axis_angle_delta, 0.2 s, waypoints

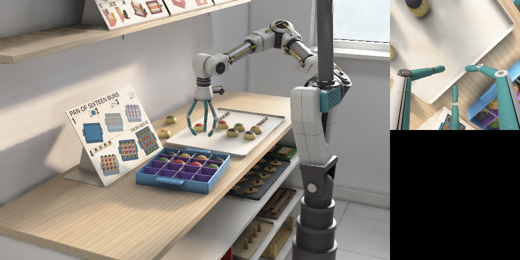R 551 -88 73, 1 1 -100, -37 93 0, 55, tips 0 -34 199, 29 17 199, -29 17 199. Base. Camera -609 1709 821, 53 -79 -33, -83 -55 0

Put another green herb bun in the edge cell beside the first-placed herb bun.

position: -0.8 -11.4 0.0; rotation: -0.12 0.01 -0.99 3.3; gripper: 5.5; thumb: 0.0 0.0 0.0; index: 0.0 -0.1 0.0; middle: 0.0 0.0 0.0
base: 0.0 0.0 0.0
